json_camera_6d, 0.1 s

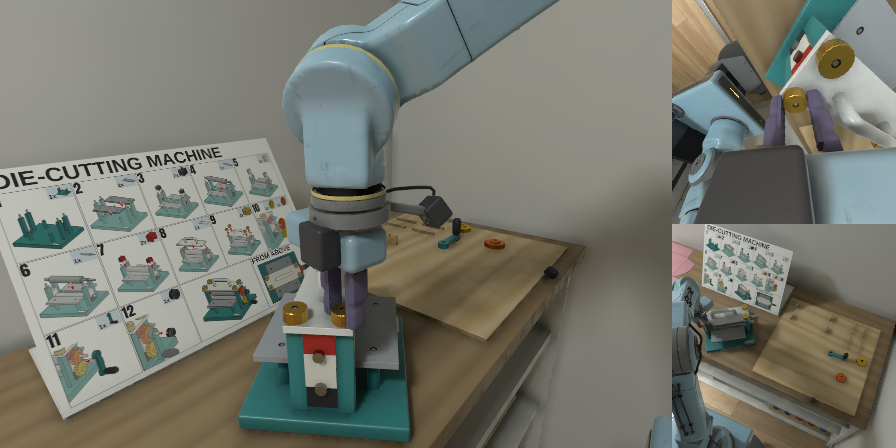R 15 83 358, 3 95 31, -61 -22 76, 23. Base. Camera 336, -3 -95 -32
{"arm": {"position": [0.015, 0.083, 0.358], "rotation": [-0.792, 0.215, -0.571, -0.609, -0.225, 0.761], "gripper": 0.023}, "base": [0.000, 0.000, 0.000]}

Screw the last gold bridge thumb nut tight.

{"arm": {"position": [0.010, 0.083, 0.358], "rotation": [-0.976, 0.095, -0.197, -0.217, -0.294, 0.931], "gripper": 0.016}, "base": [0.000, 0.000, 0.000]}
